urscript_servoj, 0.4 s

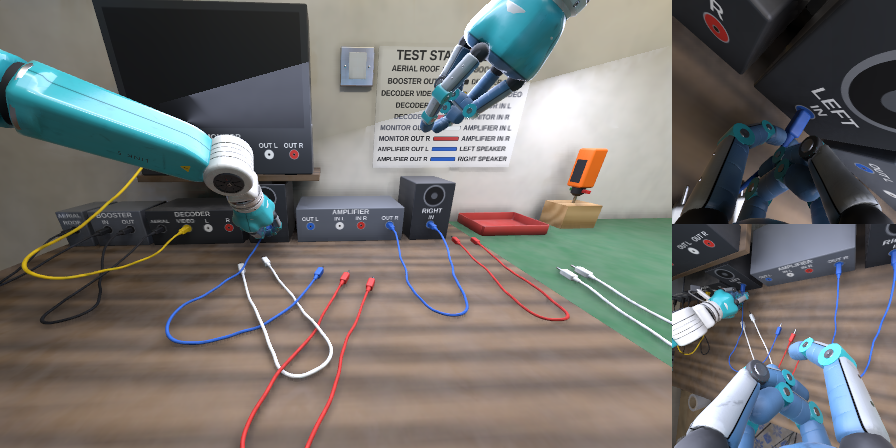R joints 94 69 -75 120 -97 52 36, 484 -128 1085, 48 45 -75, -55 -52 -66, 0, tips 0 17 96, 15 0 123, 0 -16 69, -15 0 123. L joints 83 37 -95 77 -129 52 81, 653 168 861, 63 3 -78, 78 3 63, 0, tips 0 -17 96, 6 0 118, 0 16 69, -7 0 119. Torso joints 428. Base. Head 0 20. Camera 167 0 1061, 94 0 -34, 0 -100 0
servoj([1.6428, 1.2037, -1.3055, 2.0953, -1.6865, 0.9141, 0.6218]) # right
rq_move(255) # right
set_thumb([0.000, 0.017, 0.096]) # right
set_index([0.015, 0.000, 0.123]) # right
set_middle([0.000, -0.016, 0.069]) # right
set_ring([-0.015, 0.000, 0.123]) # right
servoj([1.4492, 0.6478, -1.6495, 1.3422, -2.2522, 0.9075, 1.4060]) # left
rq_move(255) # left
set_thumb([0.000, -0.017, 0.096]) # left
set_index([0.006, 0.000, 0.118]) # left
set_middle([0.000, 0.016, 0.069]) # left
set_ring([-0.007, 0.000, 0.119]) # left
set_torso([0.428])
set_base([0.000, 0.000, 0.0000])
set_head([0.0017, 0.3516])

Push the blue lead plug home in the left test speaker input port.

set_thumb([0.000, 0.024, 0.085]) # right
set_middle([0.000, -0.017, 0.078]) # right
servoj([1.4472, 0.6585, -1.6447, 1.3715, -2.2905, 0.9196, 1.4389]) # left
set_thumb([0.000, -0.023, 0.085]) # left
set_index([-0.010, 0.000, 0.108]) # left
set_middle([0.000, 0.017, 0.078]) # left
set_ring([0.010, 0.000, 0.109]) # left
set_base([0.000, 0.000, -0.0001])
